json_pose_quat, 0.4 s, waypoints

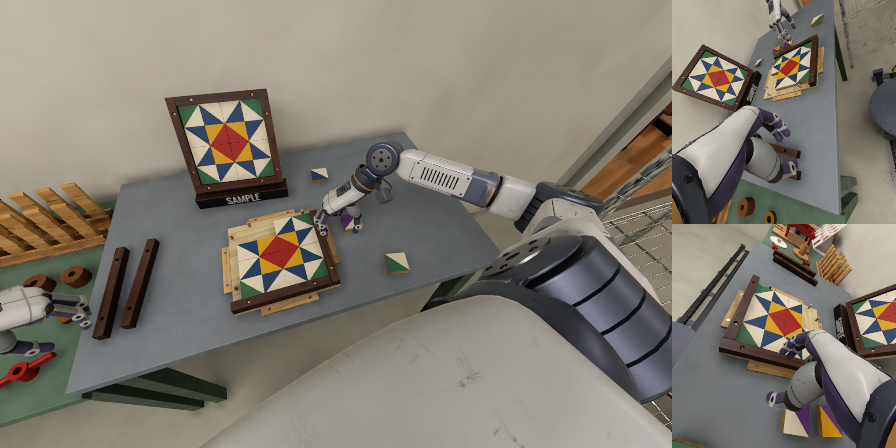R 437 -280 882, -15 5 -99, 53 85 -4, 63, tips 15 8 124, 24 86 125, 7 86 126, -10 40 66, -21 39 59. L 479 270 961, 0 1 -100, -26 97 1, 38, tips 15 -20 125, 24 -74 125, 6 -73 125, -10 -40 66, -21 -39 59. Base. Head -35 52. Camera 111 -42 1433, 50 -35 -79, -57 -82 0
{"right": {"position": [0.437, -0.280, 0.882], "rotation": [0.081, -0.274, -0.958, -0.003], "gripper": 0.063, "thumb": [0.015, 0.008, 0.124], "index": [0.024, 0.086, 0.125], "middle": [0.007, 0.086, 0.126], "ring": [-0.010, 0.040, 0.066], "little": [-0.021, 0.039, 0.059]}, "left": {"position": [0.479, 0.270, 0.961], "rotation": [0.000, -0.129, 0.992, 0.003], "gripper": 0.038, "thumb": [0.015, -0.020, 0.125], "index": [0.024, -0.074, 0.125], "middle": [0.006, -0.073, 0.125], "ring": [-0.010, -0.040, 0.066], "little": [-0.021, -0.039, 0.059]}, "base": [0.000, 0.000, 0.000], "head": [-0.603, 0.915]}

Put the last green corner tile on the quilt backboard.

{"right": {"position": [0.383, -0.317, 0.882], "rotation": [0.057, -0.044, -0.997, -0.015]}, "left": {"position": [0.479, 0.271, 0.961], "little": [-0.021, -0.039, 0.060]}, "head": [-0.601, 0.916]}
